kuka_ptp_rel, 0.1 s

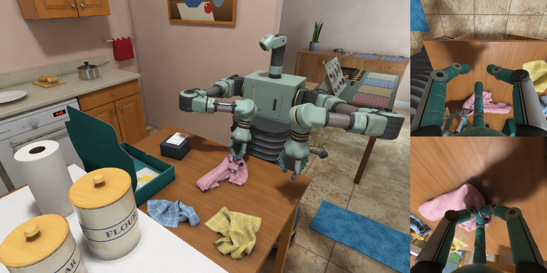R joints 93 11 -94 133 -146 117 142, 364 -5 45, 32 0 -95, -47 87 -16, 2, tips 0 -6 146, 11 6 140, -5 8 147. L joints 104 55 -91 115 -119 118 50, 434 279 129, 0 0 -100, 86 50 0, 36, tips 0 26 146, 23 -13 147, -23 -13 147. Torso joints 253. Base. Camera 1215 463 710, -69 -53 -50, -61 80 -1

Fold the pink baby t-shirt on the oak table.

R: PTP_REL {A1 -0.08, A2 0.05, A3 0.28, A4 -0.46, A5 0.68, A6 -0.10, A7 -0.49}
R: GRIP(30.7)
L: GRIP(36.8)
